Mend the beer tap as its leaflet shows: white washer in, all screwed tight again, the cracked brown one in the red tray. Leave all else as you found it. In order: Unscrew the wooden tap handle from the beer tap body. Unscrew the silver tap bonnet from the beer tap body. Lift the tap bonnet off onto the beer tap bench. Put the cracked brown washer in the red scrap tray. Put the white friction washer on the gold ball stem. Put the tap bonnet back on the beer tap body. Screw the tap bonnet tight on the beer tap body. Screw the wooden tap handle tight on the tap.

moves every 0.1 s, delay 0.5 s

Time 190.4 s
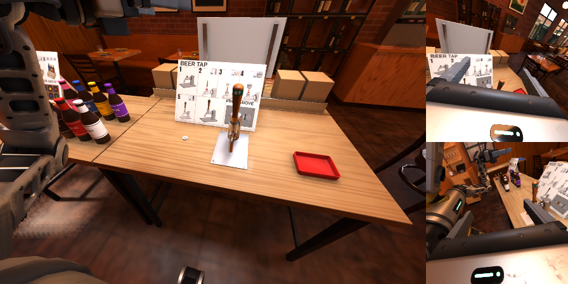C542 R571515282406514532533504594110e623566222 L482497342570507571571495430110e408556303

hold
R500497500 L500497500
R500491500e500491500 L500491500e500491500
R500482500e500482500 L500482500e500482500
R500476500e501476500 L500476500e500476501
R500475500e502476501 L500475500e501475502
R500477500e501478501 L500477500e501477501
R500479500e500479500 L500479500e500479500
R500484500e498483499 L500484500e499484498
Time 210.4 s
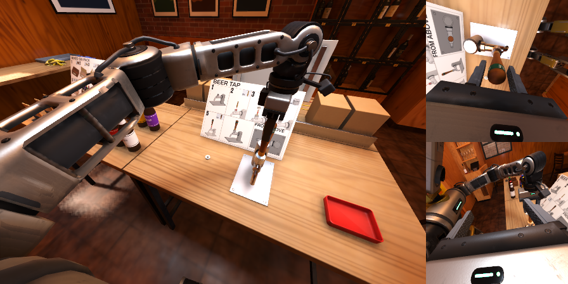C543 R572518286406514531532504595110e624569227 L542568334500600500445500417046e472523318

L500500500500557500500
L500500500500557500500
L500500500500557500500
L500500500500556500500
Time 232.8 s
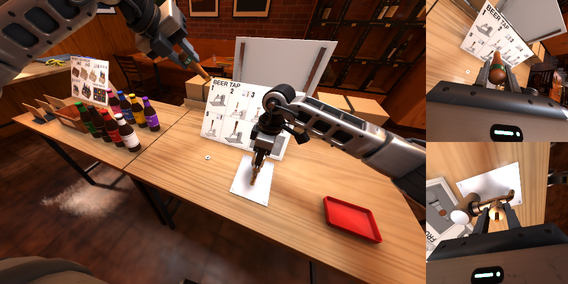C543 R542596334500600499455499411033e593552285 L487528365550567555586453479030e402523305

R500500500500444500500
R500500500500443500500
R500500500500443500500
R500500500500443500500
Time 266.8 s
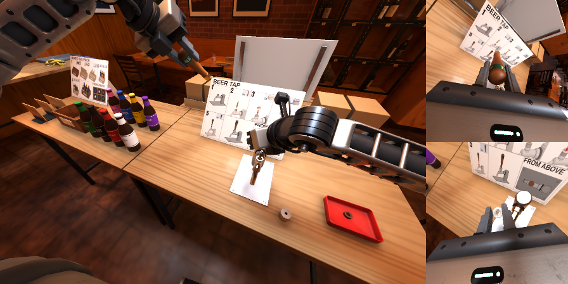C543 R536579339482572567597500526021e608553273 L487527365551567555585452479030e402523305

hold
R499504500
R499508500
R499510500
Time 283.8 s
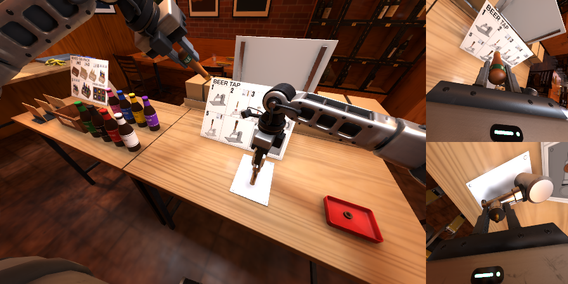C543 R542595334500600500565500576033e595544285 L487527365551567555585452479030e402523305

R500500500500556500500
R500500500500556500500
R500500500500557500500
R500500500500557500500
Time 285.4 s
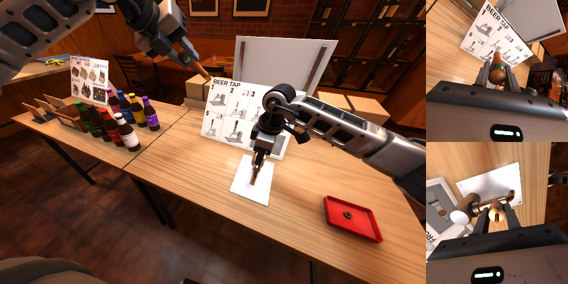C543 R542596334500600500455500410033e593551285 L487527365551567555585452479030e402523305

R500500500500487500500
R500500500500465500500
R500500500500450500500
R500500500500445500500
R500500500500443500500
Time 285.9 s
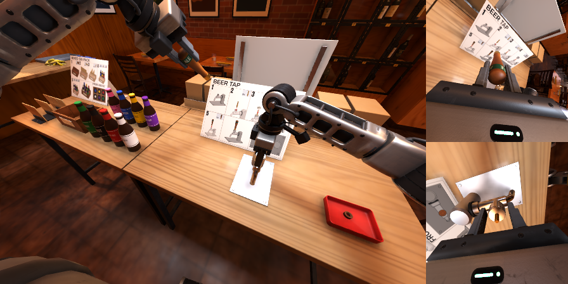C543 R542596334500600500455500411046e593551285 L487527365551567555585452479030e402523305

R500499500500443500500
R500500500500444500500
R500500500500444500500
R500500500500443500500
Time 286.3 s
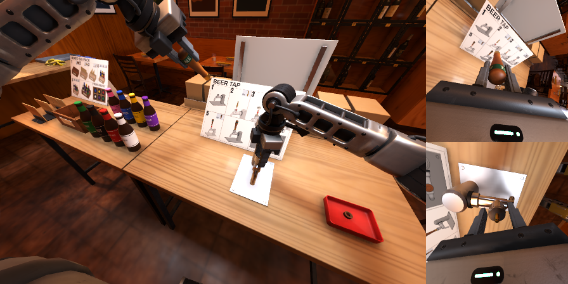C543 R542596334500600500507500400046e594550285 L487527365551567555585452479030e402523305

R500500500500443500500
R500500500500443500500
R500499500500443500500
R500500500500444500500
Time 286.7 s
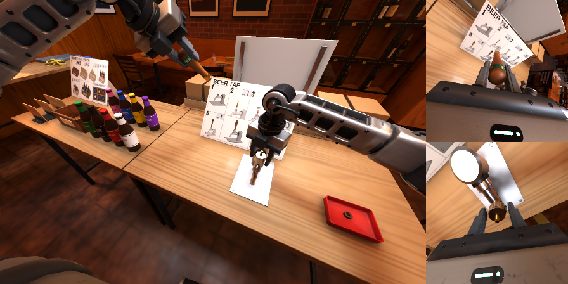C543 R542596334500600500578500438046e594548285 L487527365551567555585452479030e402523305

R500500500500444500500
R500500500500443500500
R500500500500443500500
R500500500500444500500
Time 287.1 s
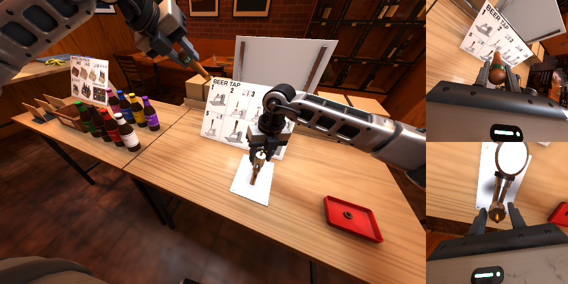C543 R542596334500600500599500517046e595546285 L487527365551567555585452479030e402523305

R500500500500444500500
R500500500500443500500
R500500500500443500500
R500500500500443500500
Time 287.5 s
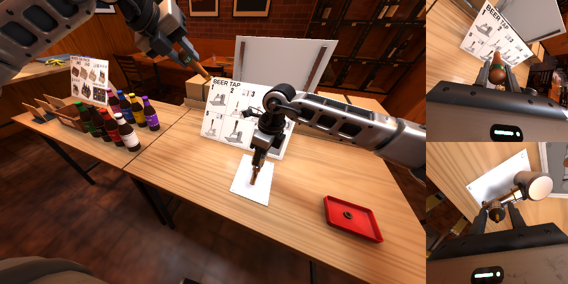C543 R542596334500600500554500584046e595544285 L487527365551567555585452479030e402523305

R500500500500444499500
R500499500500444499500
R500499500499443500500
R500500500499443500500
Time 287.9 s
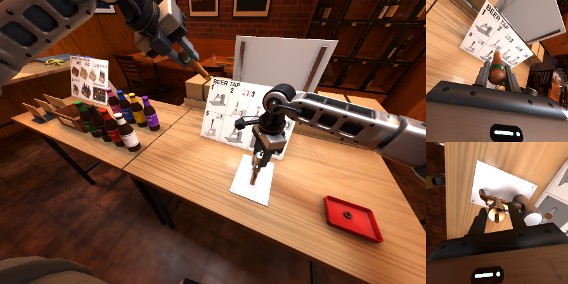C543 R542596334500600500474500596046e595543285 L487527365551567555585452479030e402523305

R500501500500444500500
R500500499500444500500
R500500500500443500500
R500500500500455500500
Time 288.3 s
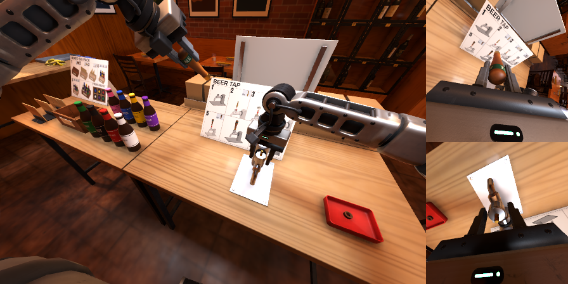C543 R542595334500600500411500546046e595541285 L487527365551567555585452479030e402523305

R500500500500478500500
hold
hold
R500500500500500500460
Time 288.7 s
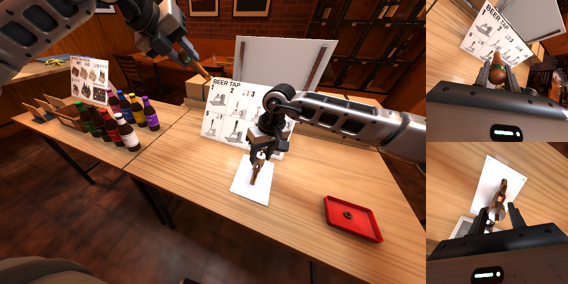C543 R542595334500600500406500465046e595540285 L487527365551567555585452479030e402523305

R500500500500500500460
R500500500500500500463
hold
R500500500500504500500
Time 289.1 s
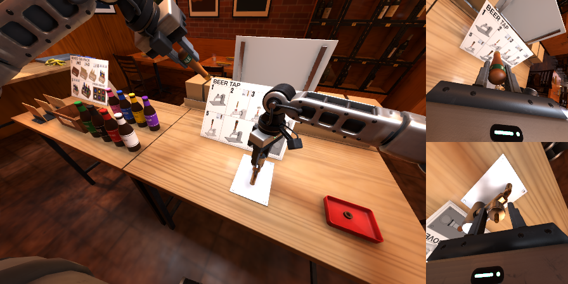C543 R542595334500600500421500439046e595540285 L487527365551567555585452479030e402523305

R500500500500523500500
R500500500500544500500
R500500500500555500500
R500500500500557500500
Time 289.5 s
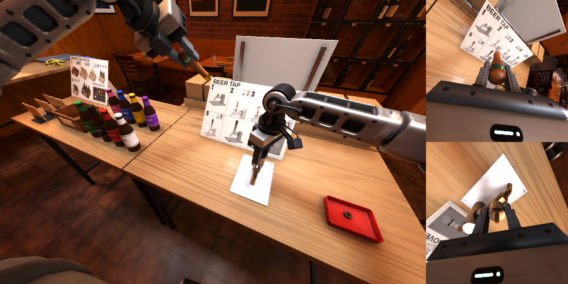C543 R542595334500600500421500438033e595540285 L487527365551567555585452479030e402523305

R500500500500557500500
R500500500500556500500
R500500500500556500500
R500500500500557500500
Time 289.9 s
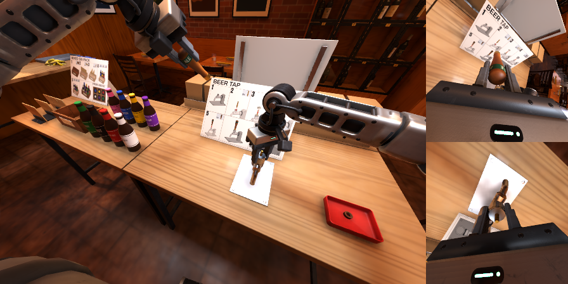C543 R542596334500600500403500477033e595540285 L487527365551567555585452479030e402523305

R500500500500557500500
R500500500500557500500
R500500500500557500500
R500500500500557500500
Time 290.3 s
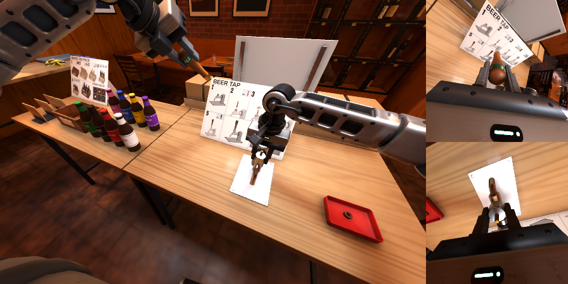C543 R542596334500600500417500556033e595541285 L487527365551567555585452479030e402523305

R500500500500556500500
R500500500500556500500
R500500500500557500500
R500500500500557500500
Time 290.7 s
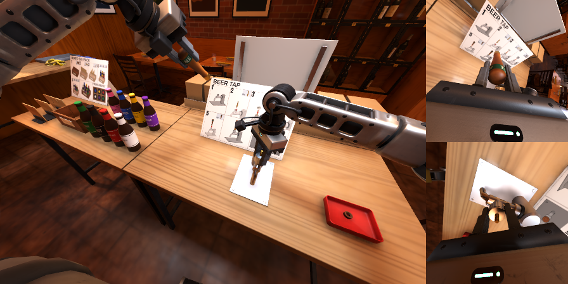C543 R542596334500600500487500599033e595543285 L487527365551567555585452479030e402523305

R500500500500557500500
R500500500500557500500
R500500500500557500500
R500500500500556500500
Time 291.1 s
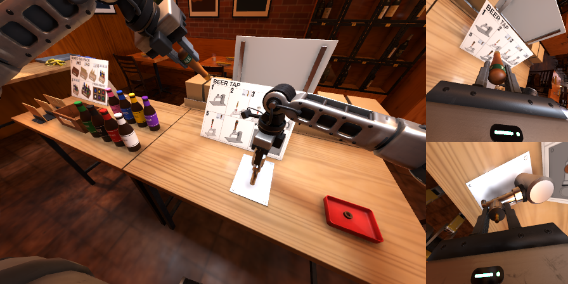C543 R542596334500600500564501577033e595544285 L487527365551567555585452479030e402523305

R500500500500556500500
R500500500500557500500
R500500500500557500500
R500500500500557500500
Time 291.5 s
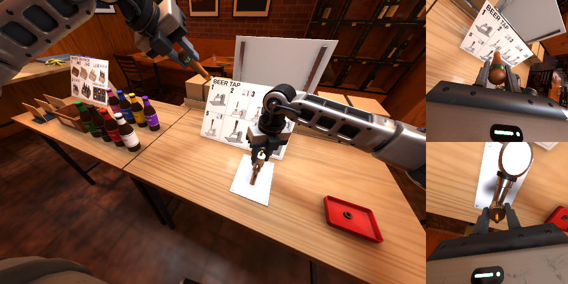C543 R542596334500600500600500503033e595546285 L487527365551567555585452479030e402523305

R500500500500557500500
R500500500500556500500
R500500500500556500500
R500500500500553500500
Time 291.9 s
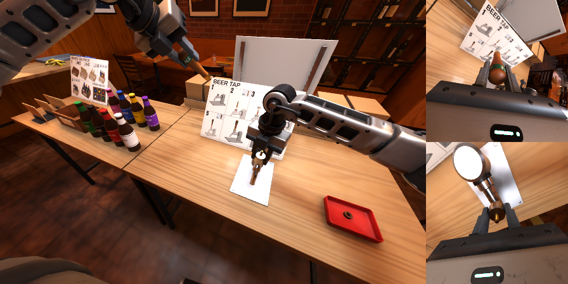C543 R542596334500600500570500428033e594547285 L487527365551567555585452479030e402523305

R500500500500534500500
R500500500500513500500
hold
hold
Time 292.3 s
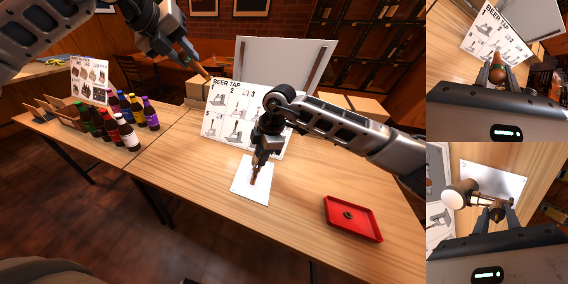C543 R542596334500600500495500400033e594549285 L487527365551567555585452479030e402523305

R500500500500500500513
hold
hold
hold
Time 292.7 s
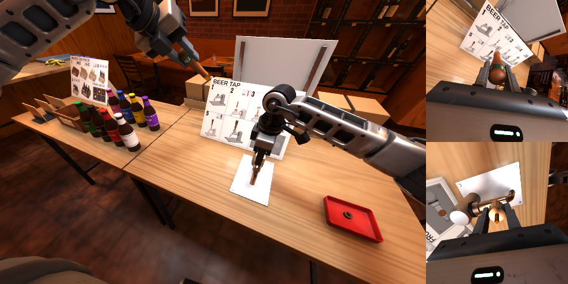C543 R542596334500600500455500411033e593551285 L487527365551567555585452479030e402523305

R500500500500496500500
R500500500500477500500
R500500500500456500500
R501500500500445499500
R501500500500443499500
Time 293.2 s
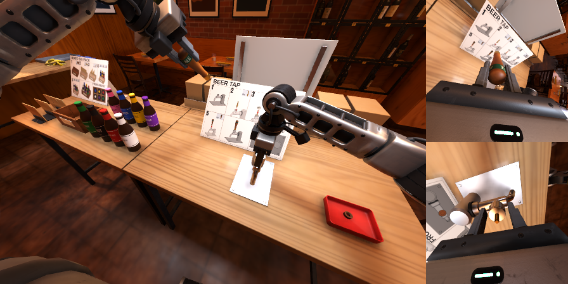C543 R542596334500600500455500411046e593551285 L487527365551567555585452479030e402523305

R500499500500443500500
R500500500500444500500
R500500500500444500500
R499500500500443500500
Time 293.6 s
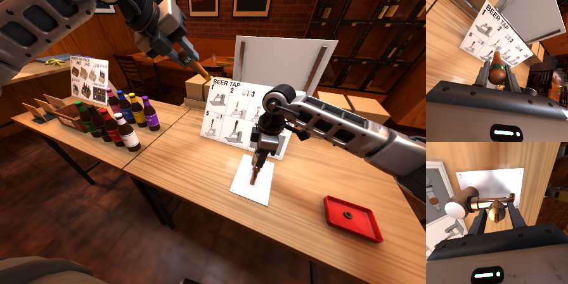C543 R542596334500600500486500401046e594550285 L487527365551567555585452479030e402523305

R500500500500443500500
R500500500500443500500
R500500500500444500500
R500500500500444500500
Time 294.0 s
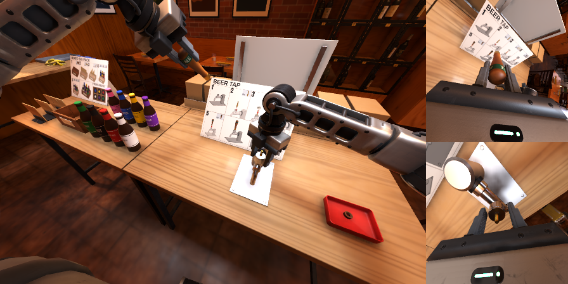C543 R542596334500600500564500423046e594548285 L487527365551567555585452479030e402523305

R500499500500443500500
R500500500500443500500
R500500500500443500500
R500500500500444500500
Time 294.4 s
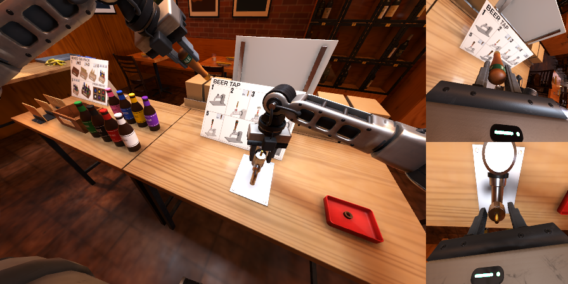C543 R542596334500600500600500496046e595546285 L487527365551567555585452479030e402523305

R500500500500444500500
R500500500500443500500
R500500500500443499500
R500500500500443499500
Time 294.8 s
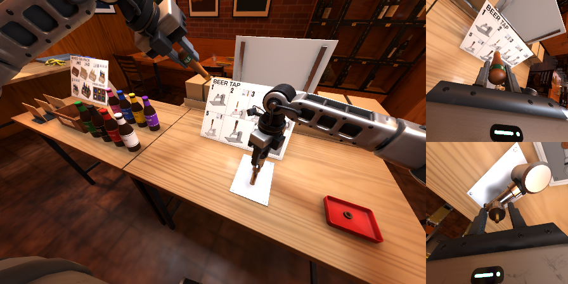C543 R542596334500600500570500571046e595544285 L487527365551567555585452479030e402523305

R500500500499443500500
R500500500499444500500
R500500500500444500500
R500500499500443500500
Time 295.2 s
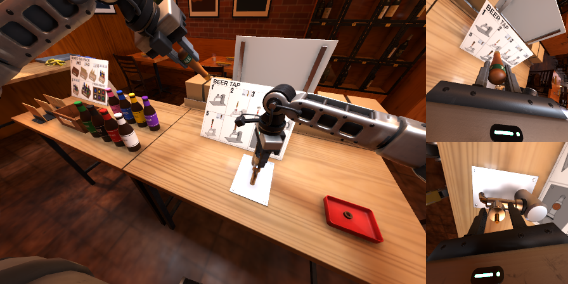C543 R542596334500600500494500600046e595543285 L487527365551567555585452479030e402523305

R500500500500443500500
R500500500500443500500
R500499500500444500500
R500499500500448500500
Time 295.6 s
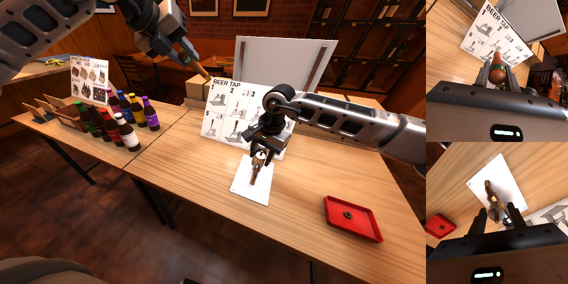C543 R542596334500600500422500563046e595542286 L487527365551567555585452479030e402523305

R500500500500467500500
R501501500500487500500
hold
R500500500
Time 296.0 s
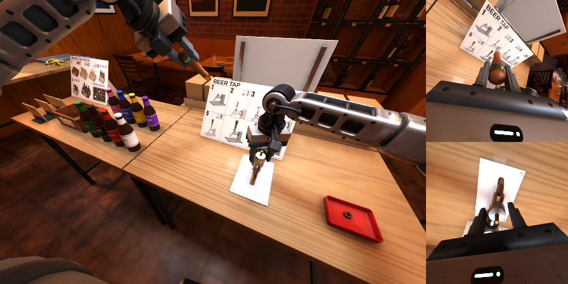C543 R542596334500600500401500484046e595541285 L487527365551567555585452479030e402523305

R500500500500500499460
R500500500500500499460
R500500500500500500467
hold
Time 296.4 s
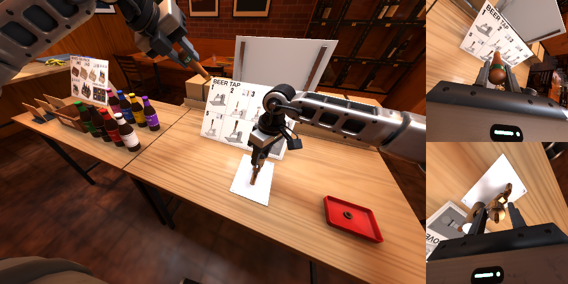C543 R542596334500600500421500438046e595540285 L487527365551567555585452479030e402523305

R500500500500504500500
R500500500500524500500
R500500500500545500500
R500500500500554500500
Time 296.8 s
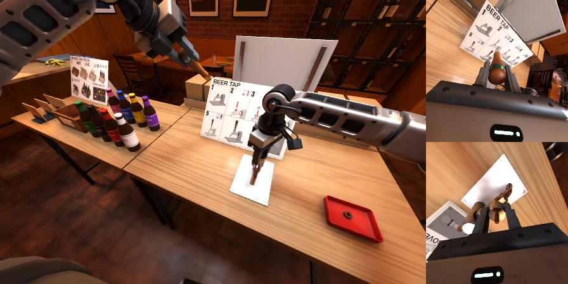C543 R542596334500600500421500438033e595540286 L487527365551567555585452479030e402523305

R500500500500556500500
R500500500500557500500
R501500500500557500500
R501500500500557500500
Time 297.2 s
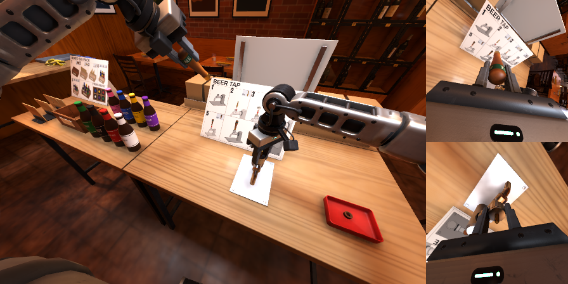C543 R542596334500600500409500458033e595540285 L487527365551567555585452479030e402523305

R501500500500557500500
R501500500500557500500
R501500500500557500500
R501500500500557500500
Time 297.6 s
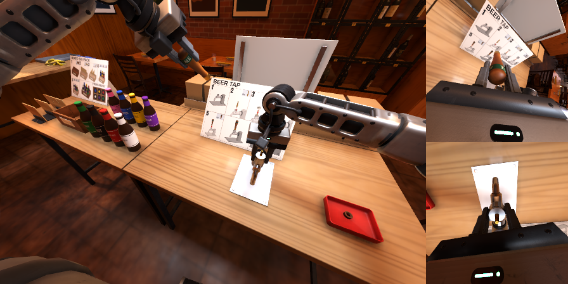C543 R542596334500600500408500538033e595541285 L487527365551567555585452479030e402523305

R501500500500557500500
R501500500500557500500
R501500500500557500500
R501500499500556500500
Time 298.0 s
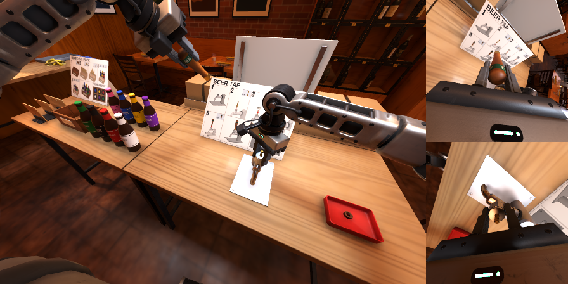C543 R542596334500600499466500594033e595542285 L487527365551567555585452479030e402523305

R501500499500556500500
R501500499500557500500
R500500499500556500500
R500500499500548500500
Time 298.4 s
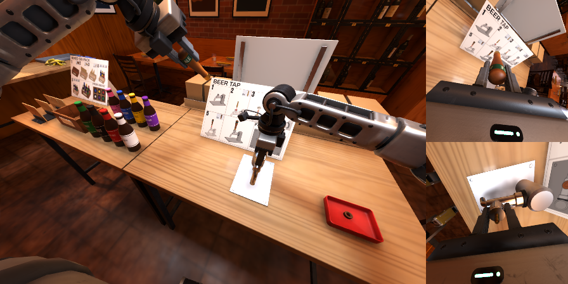C543 R542596334500600499548501588033e595544285 L487527365551567555585452479030e402523305

R500500500500538500500
R500500501500528500500
R501500501500521500500
R501500500500513500500
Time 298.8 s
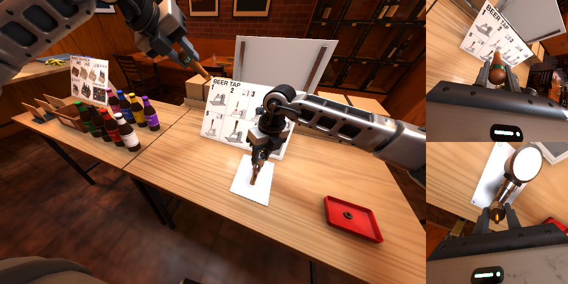C543 R542596334499600500597501525033e595545285 L487527365551567555585452479030e402523304

hold
hold
hold
R500500500500503500500
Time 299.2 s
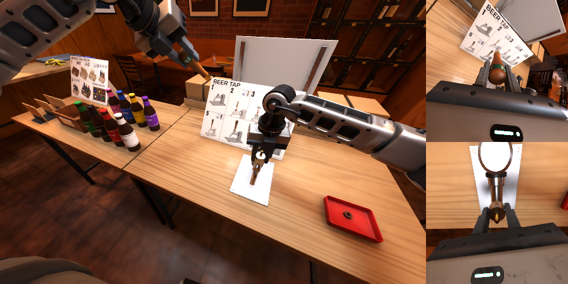C543 R542596334500600500597500476033e595546285 L487527365551567555585452479030e402523305

R500500500500510500500
R500500500500517500500
R500500500500513500500
hold
hold
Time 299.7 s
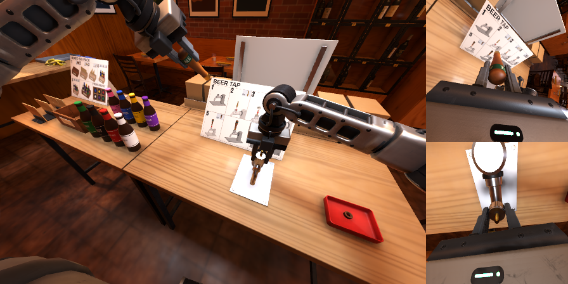C543 R542596334500600500595500469033e595546285 L487527365551567555585452479030e402523305

R500500500500501500517
hold
hold
hold
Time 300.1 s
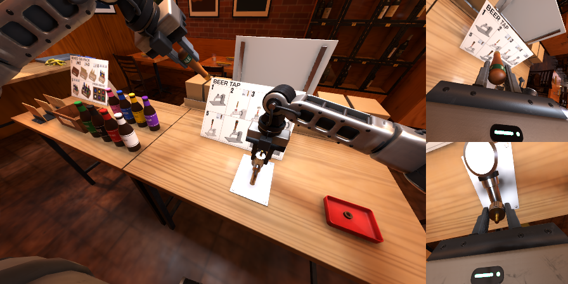C543 R542596334500600500589500455034e595547285 L487527365551567555585452479030e402523305

L501501499500500501500
L509505495498503504500
R500498500 L518511490495505508500
R501489500 L526516486493507511500
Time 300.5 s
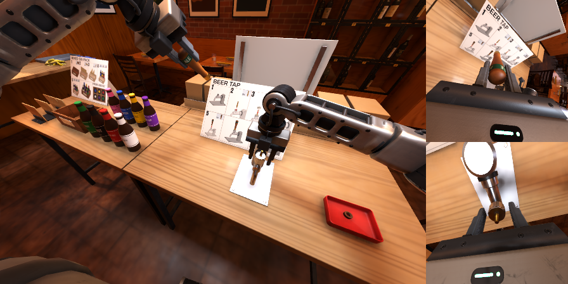C543 R542596334500600500589500454050e595547285 L487527365551567555585452479030e402523305

R501478500 L530519483492509513500
R500469500 L531520481492510513500
R502464499501500500500 L531520482492510513500
R511463498505500500500 L531519482492510514500
R523466496509500500500 L531519481492510514500
